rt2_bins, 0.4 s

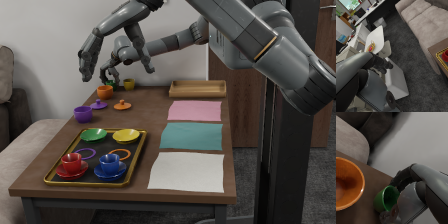R 513 -581 42, -11 -16 -98, 81 -59 1, 48, tips 17 13 124, 26 78 124, 6 78 124, -13 40 62. L 415 442 389, 0 0 -100, -100 0 0, 96, tips 17 13 122, 29 -106 123, 6 -107 125, -18 -107 121. Base. Camera 377 1150 584, -7 -92 -38, -99 9 -4

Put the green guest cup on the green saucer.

0 128 128 133 128 128 128 166 128 129 128 128 128 128 128 128 128 128 129 125 128 128 128 128 128 128 0 128 128 128 128 128 128 128 128 128 128 128 128 128 128 128
